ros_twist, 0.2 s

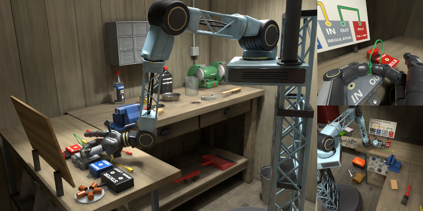R 718 482 52, 94 28 -21, 28 -96 -2, 4, tips 0 -15 157, 30 100 174, 0 13 159, -30 98 175. Base. Camera 32 1384 510, 34 -91 -25, -94 -34 -4

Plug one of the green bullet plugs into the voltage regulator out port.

twist: {linear: {x: 0.001, y: 0.001, z: 0.005}, angular: {x: 0.00, y: 0.00, z: 0.00}}
gripper: {position: 0.000}
thumb: {thumb_x: 0.000, thumb_y: 0.000, thumb_z: 0.000}
index: {index_x: 0.000, index_y: -0.007, index_z: 0.003}
middle: {middle_x: 0.000, middle_y: 0.000, middle_z: 0.000}
ring: {ring_x: 0.000, ring_y: -0.009, ring_z: 0.005}
cmd_vel: {linear: {x: 0.000, y: 0.000}, angular: {z: 0.00}}
